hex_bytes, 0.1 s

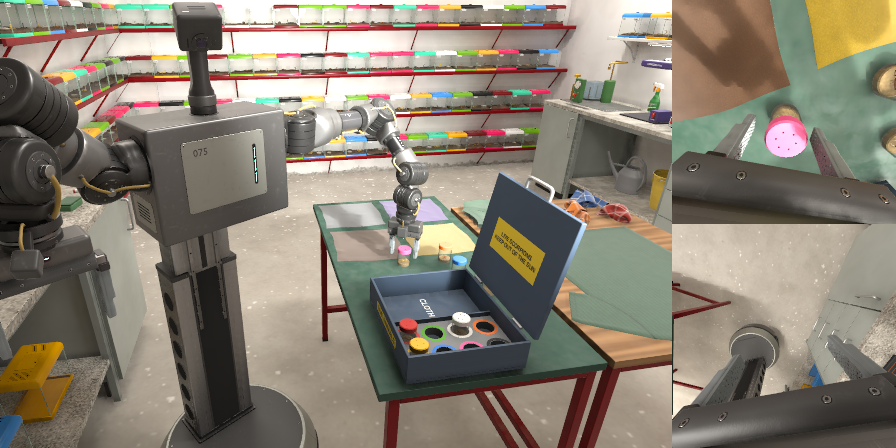R -355 360 470, 0 100 0, -73 0 -68, 110. L 235 750 1390, 0 100 0, 91 0 -41, 73. Base. Camera 799, 0 42 91, 100 0 0

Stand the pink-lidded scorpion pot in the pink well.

800800800800800800000800800800800800800B3B800800800
